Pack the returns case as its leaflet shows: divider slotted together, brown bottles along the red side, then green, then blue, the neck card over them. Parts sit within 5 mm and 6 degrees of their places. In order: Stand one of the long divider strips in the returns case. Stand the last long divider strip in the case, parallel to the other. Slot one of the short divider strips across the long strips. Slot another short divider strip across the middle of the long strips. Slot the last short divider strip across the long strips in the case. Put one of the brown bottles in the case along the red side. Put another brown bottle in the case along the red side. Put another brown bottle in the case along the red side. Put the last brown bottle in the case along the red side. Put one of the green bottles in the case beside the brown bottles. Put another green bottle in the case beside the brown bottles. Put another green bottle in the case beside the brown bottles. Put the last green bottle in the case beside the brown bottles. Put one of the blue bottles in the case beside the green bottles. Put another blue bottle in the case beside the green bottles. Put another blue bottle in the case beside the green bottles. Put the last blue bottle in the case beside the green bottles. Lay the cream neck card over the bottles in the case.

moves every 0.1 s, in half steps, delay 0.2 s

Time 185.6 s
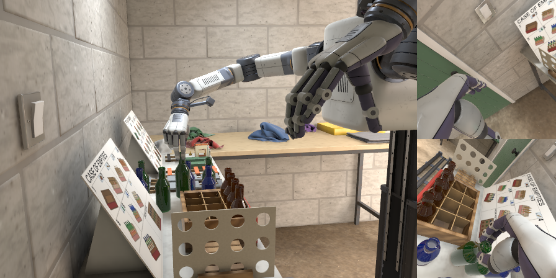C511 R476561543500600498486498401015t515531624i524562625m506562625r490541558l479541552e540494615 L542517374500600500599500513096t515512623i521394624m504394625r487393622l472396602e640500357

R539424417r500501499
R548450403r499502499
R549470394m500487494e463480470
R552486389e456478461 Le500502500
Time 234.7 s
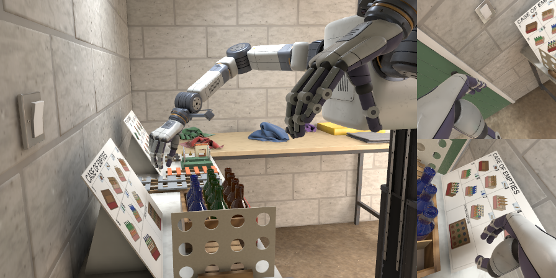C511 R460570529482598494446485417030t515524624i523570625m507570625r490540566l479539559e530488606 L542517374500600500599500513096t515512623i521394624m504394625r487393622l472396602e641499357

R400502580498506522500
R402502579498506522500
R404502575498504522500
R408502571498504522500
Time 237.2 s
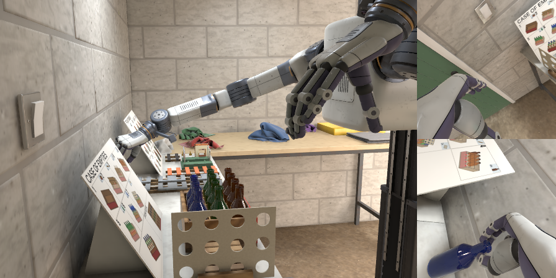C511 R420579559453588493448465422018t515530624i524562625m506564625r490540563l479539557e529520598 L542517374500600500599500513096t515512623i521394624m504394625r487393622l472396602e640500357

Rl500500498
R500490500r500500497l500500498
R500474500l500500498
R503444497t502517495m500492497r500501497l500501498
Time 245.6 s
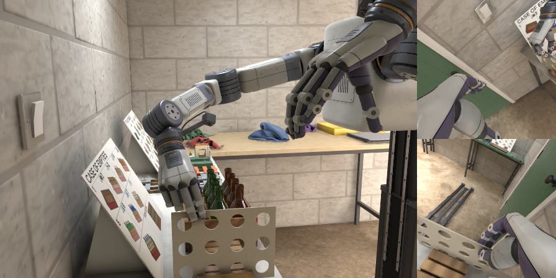C511 R492571431526597502511499401001t515538625i524554625m506554625r490540566l478539559e510510525 L542517374500600500599500513096t515512623i521394624m504394625r487393622l472396602e640500357

Rt502516493i498495497m500495496r500500498l501500498
Rt503526488i497490495m499490493r500500497
R500490500t504527487i497487494m499487493l501500497
R500474500r500500497
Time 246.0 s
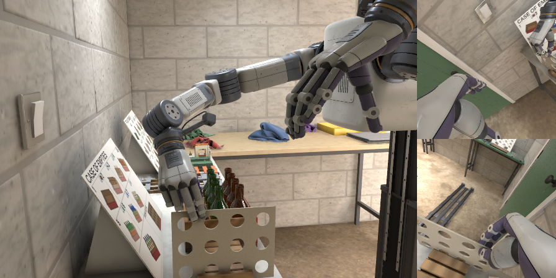C511 R492571431526597502511499401000t515540623i523553625m506553625r490540564l479539558e510510525 L542517374500600500599500513096t515512623i521394624m504394625r487393622l472396602e640500357

R500448500r500500497l501500497
R500426500i496487494e489452509
R498408501r500500497l500500498
R503398503t503525488l500500498
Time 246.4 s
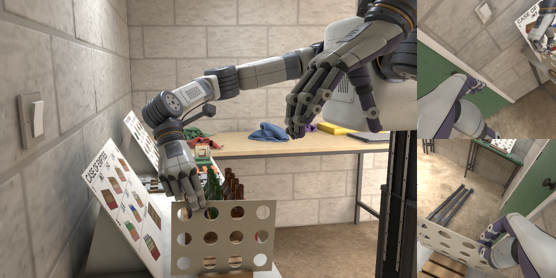C511 R492562431526597502511499401000t516541623i524553625m508553624r490540561l480539555e508505526 L542517374500600500599500513096t515512623i521394624m504394625r487393622l472396602e640500357

R506408513495502504500
R507430528488508507500r500501498l500501498
R512460547479516512500e487472605
R518482560469522519500e495482635 Le494506499
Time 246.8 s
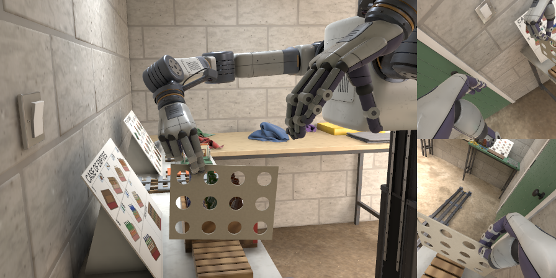C511 R492544433523597498509496400000t516541623i523553625m508553624r490540558l479540553e506495534 L542518374500600500599500513096t515512623i521394624m504394625r487393622l472396602e640500357

R524498571465526523500r499501499l500501499e507488646
R526506574462528523500e519484639 Le506494501
R525510570465526520500e524480619
R527508556470518517500r500501499l500501499e524502594
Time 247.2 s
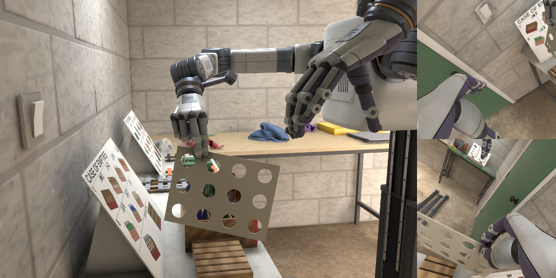C511 R495542446505596473493473404000t516541623i523553625m508553624r490542557l478541551e506491562 L542517374500600500599500513096t515512623i521394624m504394625r487393622l472396602e640500357

R527506543474514513500e529556577
R521510542477514513500e540610576
R517508550474518516500e562640581
R518512557469522519500e587650579
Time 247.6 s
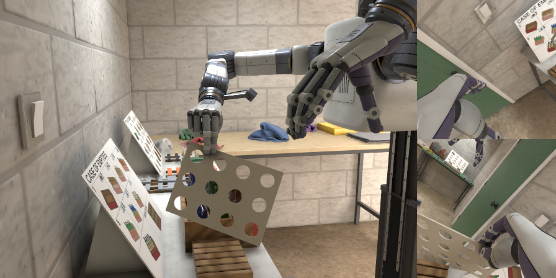C511 R500543456490589455486454412000t516541623i523553625m508553624r490542556l478542550e513501581 L542518374500600500599500513096t515512623i521394624m504394625r487393622l472396602e640500357

R520512561468524521500
R521510558469524519500
R517512553471522518500
R516512549473520517500
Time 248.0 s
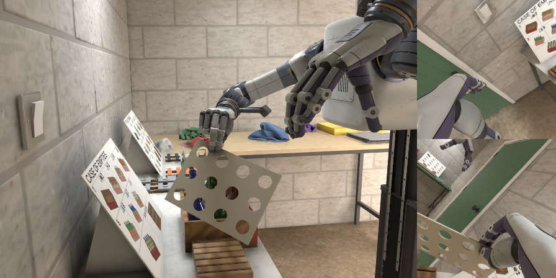C511 R503545467471575440481434427000t516541623i523553625m508553624r490542556l478542550e533529595 L542517374500600500599500513096t515512623i521394624m504394625r487393622l472396602e640499357

R516512549475520517500
R518512547474520518500t502525488m497487492r500501500
R518512547473520517500
R519514549473520517500
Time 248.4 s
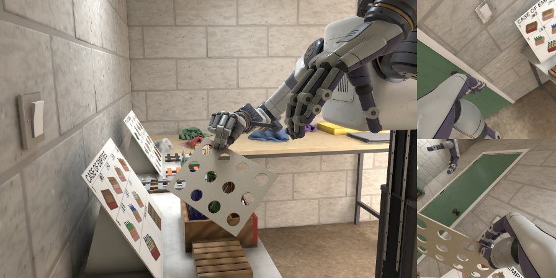C511 R506546477454558433481420444000t515541623i523553625m507553625r490543556l478542550e560549600 L542517374500600500599500513096t515512623i521394624m504394625r487393622l472396602e640499357

R517514550471522518500m499488493
R519516556468524521500
R521518565463528524500
R525520570462530526500
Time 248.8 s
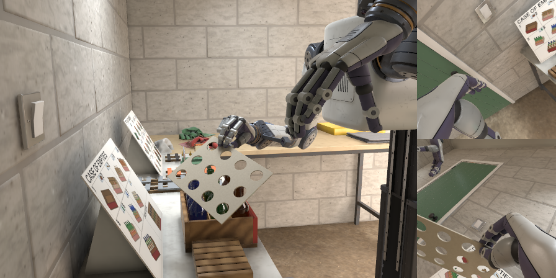C511 R510547488438537431485408464000t514541623i522553625m505553624r490543556l478542550e596562591 L542517374500600500599500513096t515512623i521394624m504394625r487393622l472396602e640499357

R524520568460530524500
R523518566460530524500e591502396
R520518566459530525500e555500425
R520518566459532525500e528502449
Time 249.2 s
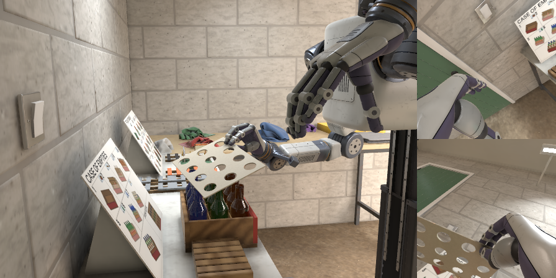C511 R515550503421507439497400492000t514541623i522553625m505553625r490543556l478542550e625565569 L542517374500600500599500513096t515512623i521394624m504394625r487393622l472396602e640499357

R519520565459530525500e507506467
R515528554463526522500e489510480
R511538542468522518500e475514492
R504546527480516511500e468514508
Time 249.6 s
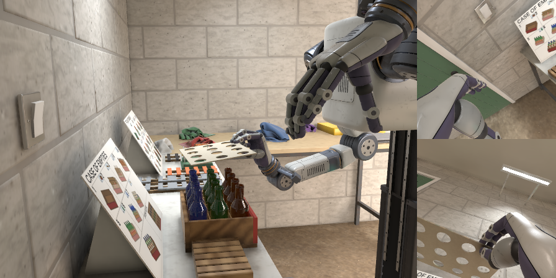C511 R519553516412479458515403517000t514541623i522553625m505553625r490543556l478542550e628565562 L542517374500600500599500513096t515512623i521394624m504394625r487393622l472396602e640499357

R500544516e469510519
R497528505e478506515
Rt503524489
R499502498
